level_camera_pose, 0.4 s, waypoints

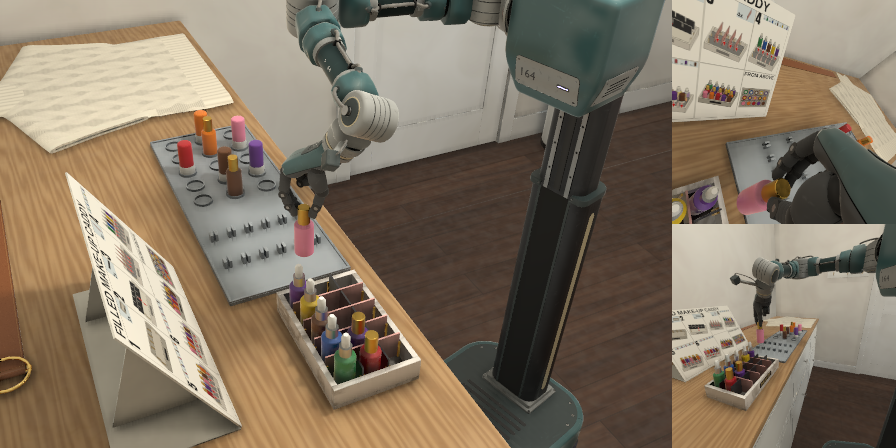R -43 707 987, 0 100 1, -92 0 40, 14, tips 15 32 124, 23 62 125, 6 60 125, -10 42 56, -22 42 51. Base. Camera 913, 1 60 80, 100 -2 0
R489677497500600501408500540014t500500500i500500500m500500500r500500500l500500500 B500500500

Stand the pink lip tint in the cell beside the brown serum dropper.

R506681471501600500408501540001t500514496i499494498m500494497
